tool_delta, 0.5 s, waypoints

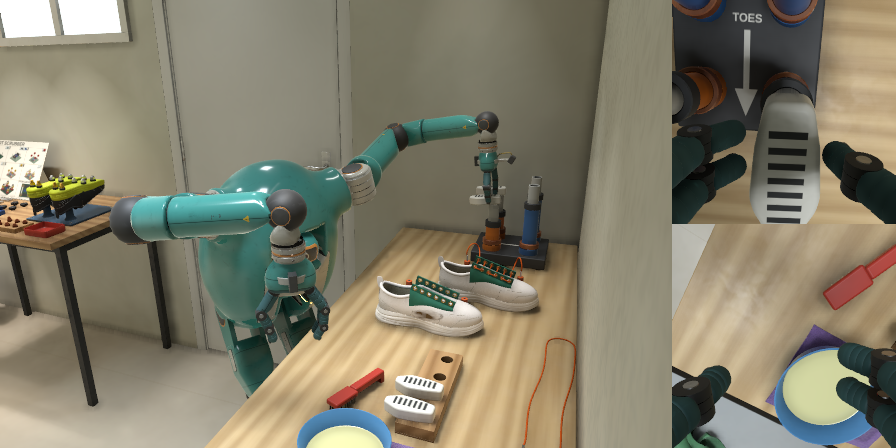R -92 504 868, 1 100 1, 98 -1 19, 64, tips 0 -41 146, 12 40 147, -12 40 147. L 479 491 1659, 10 100 -3, -40 1 -92, 46, tips 0 32 145, 12 -31 146, -12 -31 147. Base. Camera 710, -1 32 95, 100 3 0

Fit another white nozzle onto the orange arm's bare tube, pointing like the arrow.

R500500500500500500501t500500500i500500500m500500500 L501501502500500488489t500497501i500509500m500504500 B500500500
